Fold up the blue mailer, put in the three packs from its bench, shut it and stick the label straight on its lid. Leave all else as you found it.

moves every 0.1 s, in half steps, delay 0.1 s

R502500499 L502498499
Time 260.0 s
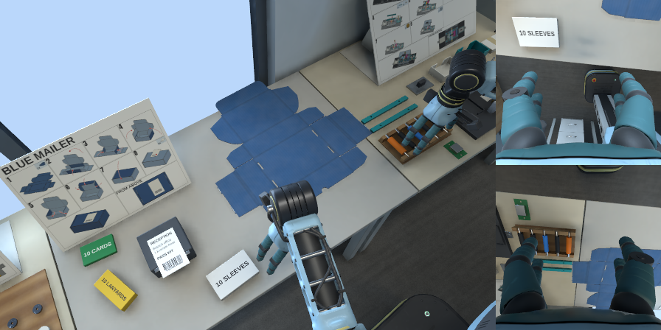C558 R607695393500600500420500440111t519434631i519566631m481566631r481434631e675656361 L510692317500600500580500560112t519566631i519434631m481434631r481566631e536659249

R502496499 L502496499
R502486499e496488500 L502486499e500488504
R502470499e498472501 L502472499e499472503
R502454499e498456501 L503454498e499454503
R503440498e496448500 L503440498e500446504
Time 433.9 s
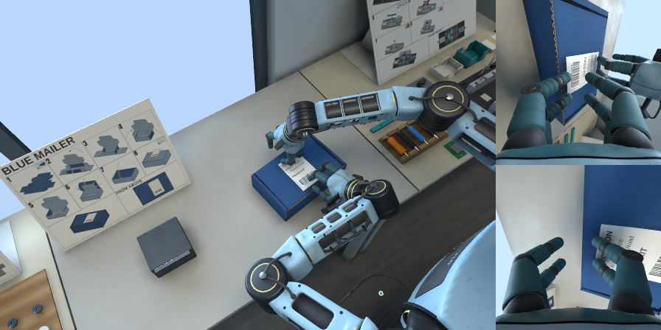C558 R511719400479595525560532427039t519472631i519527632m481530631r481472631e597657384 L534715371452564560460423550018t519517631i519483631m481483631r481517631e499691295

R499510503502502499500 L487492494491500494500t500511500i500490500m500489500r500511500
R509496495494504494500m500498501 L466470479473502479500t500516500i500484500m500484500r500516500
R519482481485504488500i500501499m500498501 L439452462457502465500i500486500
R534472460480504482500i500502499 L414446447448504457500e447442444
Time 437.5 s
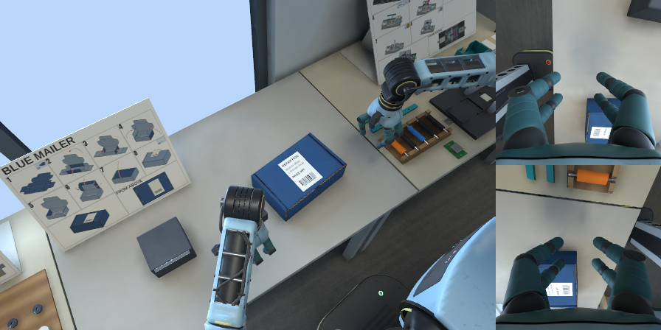C558 R576705401498600501562502421041t519471632i519529631m481529631r481471631e654651399 L488703322500600500438500579050t519533631i519467631m481467631r481533631e483669249

R584488514
R552494508
hold
hold
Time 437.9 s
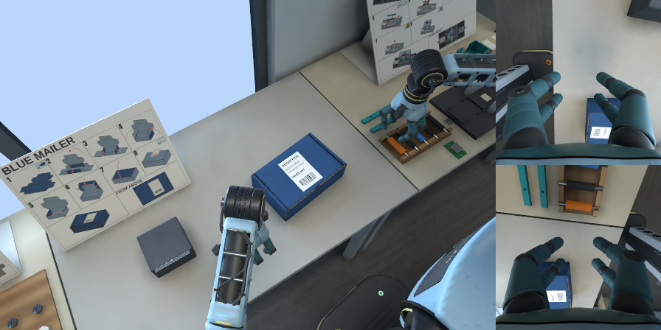C558 R592703404499600500562501422041t519471632i519529631m481529631r481471631e668654395 L488703322500600500438500579050t519533631i519467631m481467631r481533631e483669249

hold
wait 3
L501498497
L504496495
hold
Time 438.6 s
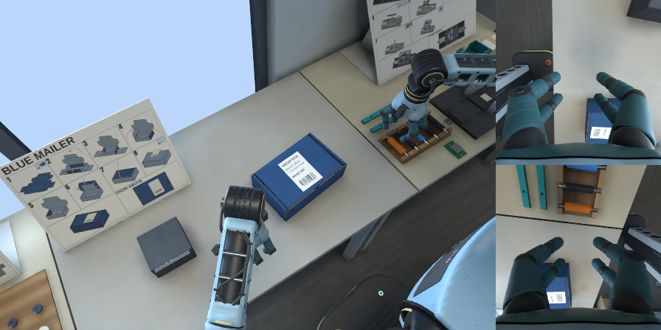C558 R593703404500600500562500421041t519471632i519529631m481529631r481471631e669655395 L488703322500600500438500579050t519533631i519467631m481467631r481533631e483669249

hold
hold
L501500497
hold
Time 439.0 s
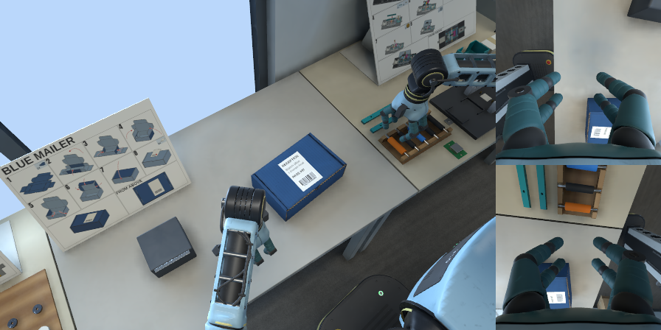C558 R593703404500600500562500421041t519471632i519529631m481529631r481471631e669655395 L489702322500600500438500579050t519533631i519467631m481467631r481533631e483669249

hold
hold
hold
hold
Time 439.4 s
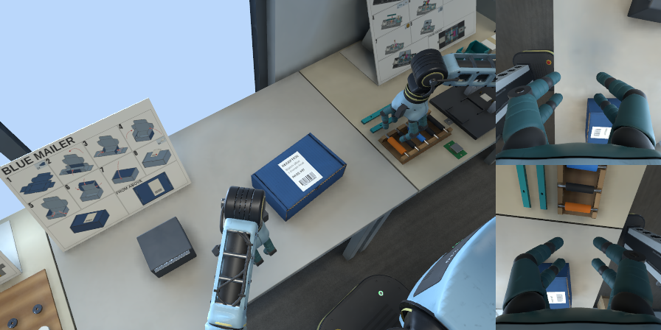C558 R593703404500600500562500421041t519471632i519529631m481529631r481471631e669655395 L488703322500600500438500579050t519533631i519467631m481467631r481533631e483669249

hold
hold
hold
hold
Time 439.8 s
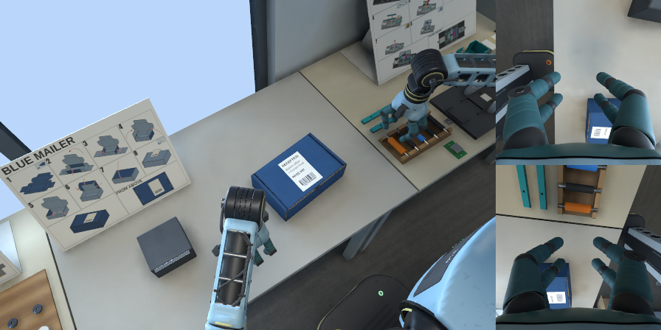C558 R593703404500600500562500421041t519471632i519529631m481529631r481471631e669655395 L488703322500600500438500579050t519533631i519467631m481467631r481533631e483669249

done
